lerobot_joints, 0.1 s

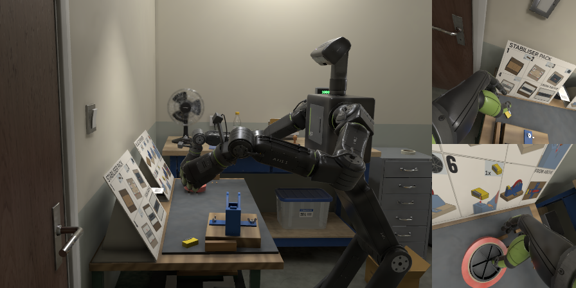R joints 48 35 -33 64 30 -87 60, 584 -383 51, -17 24 -95, 59 -75 -30, 67, tips 15 4 124, 23 85 126, 6 86 125, -10 39 65, -21 40 58. L joints 48 59 -28 76 92 -63 40, 588 369 254, 11 -78 -61, -93 -30 23, 8, tips 15 -30 124, 15 -63 125, 7 -44 74, -10 -40 66, -21 -39 59. Torso joints 474. Base. Camera 613 1512 556, -8 -98 -17, -100 8 2
{"right_j1.pos": 47.8, "right_j2.pos": 34.7, "right_j3.pos": -32.6, "right_j4.pos": 63.8, "right_j5.pos": 30.0, "right_j6.pos": -86.8, "right_j7.pos": 59.8, "right_grip.pos": 70, "right_thumb_x.pos": 15.2, "right_thumb_y.pos": 3.8, "right_thumb_z.pos": 124.3, "right_index_x.pos": 23.5, "right_index_y.pos": 84.9, "right_index_z.pos": 125.7, "right_middle_x.pos": 6.5, "right_middle_y.pos": 86.2, "right_middle_z.pos": 125.4, "right_ring_x.pos": -9.6, "right_ring_y.pos": 39.3, "right_ring_z.pos": 65.0, "right_little_x.pos": -21.4, "right_little_y.pos": 39.7, "right_little_z.pos": 58.0, "left_j1.pos": 48.1, "left_j2.pos": 59.3, "left_j3.pos": -28.3, "left_j4.pos": 75.9, "left_j5.pos": 92.2, "left_j6.pos": -63.5, "left_j7.pos": 40.2, "left_grip.pos": 8, "left_thumb_x.pos": 14.5, "left_thumb_y.pos": -30.4, "left_thumb_z.pos": 124.2, "left_index_x.pos": 15.4, "left_index_y.pos": -62.6, "left_index_z.pos": 125.5, "left_middle_x.pos": 6.5, "left_middle_y.pos": -43.6, "left_middle_z.pos": 73.8, "left_ring_x.pos": -9.6, "left_ring_y.pos": -39.9, "left_ring_z.pos": 66.2, "left_little_x.pos": -21.4, "left_little_y.pos": -39.2, "left_little_z.pos": 59.5, "t1.pos": 474.1, "forward.pos": 0.0, "left.pos": 0.0, "turn_left.pos": 0.0}

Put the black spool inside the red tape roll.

{"right_j1.pos": 47.8, "right_j2.pos": 34.8, "right_j3.pos": -32.6, "right_j4.pos": 63.9, "right_j5.pos": 30.0, "right_j6.pos": -86.7, "right_j7.pos": 59.8, "right_grip.pos": 75, "right_thumb_x.pos": 15.1, "right_thumb_y.pos": 2.1, "right_thumb_z.pos": 123.7, "right_index_x.pos": 23.7, "right_index_y.pos": 88.1, "right_index_z.pos": 125.5, "right_middle_x.pos": 6.6, "right_middle_y.pos": 87.5, "right_middle_z.pos": 125.2, "right_ring_x.pos": -9.7, "right_ring_y.pos": 39.6, "right_ring_z.pos": 65.7, "right_little_x.pos": -21.3, "right_little_y.pos": 39.7, "right_little_z.pos": 58.8, "left_j1.pos": 48.0, "left_j2.pos": 59.4, "left_j3.pos": -28.2, "left_j4.pos": 76.0, "left_j5.pos": 92.2, "left_j6.pos": -63.4, "left_j7.pos": 40.3, "left_grip.pos": 8, "left_thumb_x.pos": 14.6, "left_thumb_y.pos": -30.2, "left_thumb_z.pos": 124.2, "left_index_x.pos": 15.3, "left_index_y.pos": -62.6, "left_index_z.pos": 125.5, "left_middle_x.pos": 6.5, "left_middle_y.pos": -43.6, "left_middle_z.pos": 74.0, "left_ring_x.pos": -9.6, "left_ring_y.pos": -39.9, "left_ring_z.pos": 66.3, "left_little_x.pos": -21.6, "left_little_y.pos": -39.1, "left_little_z.pos": 59.0, "t1.pos": 474.1, "forward.pos": 0.0, "left.pos": 0.0, "turn_left.pos": 0.0}
